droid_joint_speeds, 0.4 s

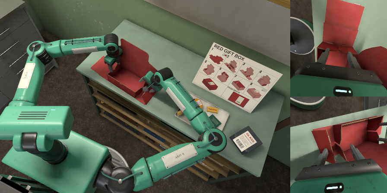R joints 97 46 -92 104 105 -66 67, 592 -131 75, 8 44 -89, 18 88 45, 75. L joints 93 26 -84 88 91 -97 -38, 633 94 80, 1 0 -100, 99 -17 1, 61. Torso joints 459. Base. Camera 32 -319 1060, 44 15 -88, 41 -91 5

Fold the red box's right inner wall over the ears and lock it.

[0.02, 0.05, 0.00, 0.02, 0.02, -0.03, -0.03, 0.42, 0.00, 0.00, 0.00, 0.00, 0.00, 0.00, 0.00, 0.44, -0.001, 0.000, 0.000, 0.000]
